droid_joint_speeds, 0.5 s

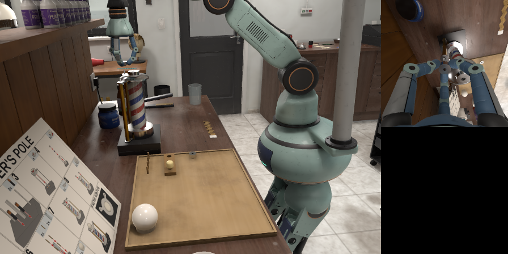R joints 11 36 47 1 92 -148, 597 -116 309, 0 0 -100, -73 68 0, 20, tips 0 -18 146, 16 9 146, -15 8 146. Torso joints 314. Base. Camera 454 982 494, -8 -92 -39, -99 10 -3

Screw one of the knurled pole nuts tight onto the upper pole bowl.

[-0.01, -0.02, 0.10, -0.02, -0.09, -0.43, 0.97, 0.000, 0.000, 0.000, 0.000, 0.000, 0.000, 0.000, 0.000, 0.000, 0.000, 0.000, 0.000, 0.000]
